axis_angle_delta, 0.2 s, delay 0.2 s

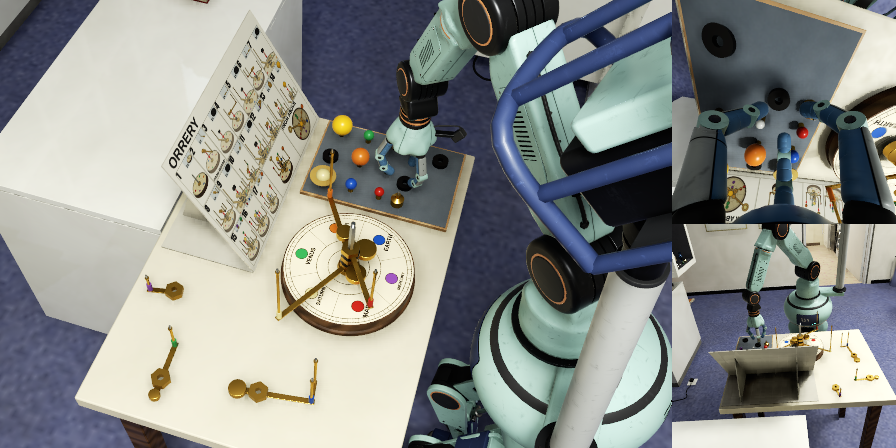R 310 -280 68, 0 1 -100, 20 98 1, 42, tips 0 -29 147, 25 15 146, -25 15 147. Base. Camera 113 698 1265, 19 -54 -82, -92 -38 4

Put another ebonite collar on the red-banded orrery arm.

position: -0.2 -0.9 -2.6; rotation: -0.25 -0.06 -0.97 2.0; gripper: 4.2; thumb: 0.0 0.0 0.0; index: 0.0 0.0 0.0; middle: 0.0 0.0 0.0
